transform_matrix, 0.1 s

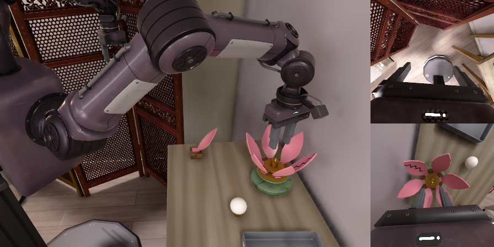R 450 -543 156, 0 0 -100, -88 47 0, 36. L 480 146 237, 0 0 -100, 0 -100 0, 110. Base. Camera -110 -655 577, 65 51 -57, 60 -80 -3
right matrix: -0.472 -0.881 0.000 0.450 -0.881 0.472 0.003 -0.543 -0.002 0.001 -1.000 0.156; gripper: 0.036
left matrix: 1.000 0.000 -0.002 0.480 0.000 -1.000 0.002 0.146 -0.002 -0.002 -1.000 0.237; gripper: 0.110
base: 0.000 0.000 0.000

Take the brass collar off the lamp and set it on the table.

right matrix: -0.472 -0.881 0.001 0.450 -0.881 0.472 0.001 -0.543 -0.002 0.000 -1.000 0.157; gripper: 0.040
left matrix: 1.000 0.000 -0.001 0.480 0.000 -1.000 0.001 0.146 -0.001 -0.001 -1.000 0.236
